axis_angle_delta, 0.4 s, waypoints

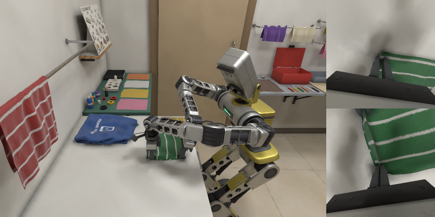R 391 110 796, 24 -4 -97, -15 -99 0, 2. L 543 94 794, 0 -2 -100, -15 -99 2, 9. Base. Camera 650 915 1526, -17 -86 -48, -98 18 2

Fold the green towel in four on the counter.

right position: 0.0 -0.4 0.7; rotation: -0.86 0.50 -0.11 0.5; gripper: 0.1
left position: -0.1 -0.3 0.8; rotation: 0.92 0.24 0.31 0.3; gripper: 0.8
base: 0.0 0.0 0.0
